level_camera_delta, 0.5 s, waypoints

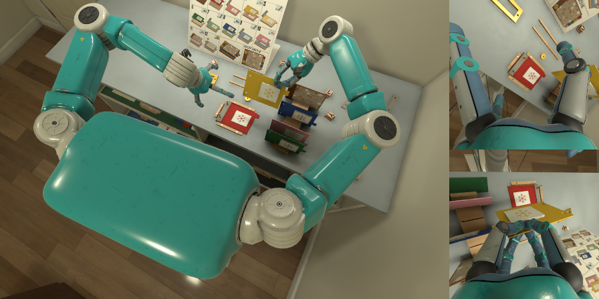R 147 635 471, -59 80 -14, -20 3 98, 1, tips 0 -7 123, 7 0 123, 0 8 123, -8 0 123. L -97 640 472, 22 89 41, 41 -46 79, 124, tips 0 69 123, 96 0 109, 0 -69 123, -95 0 110. Base. Camera 845, -6 94 34, 100 6 0

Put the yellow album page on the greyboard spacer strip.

R438504482463499519499t500510494i486500491m500485491r515500491 L602492451526500487500t500500500i500500500m500500500r498500499 B500500500
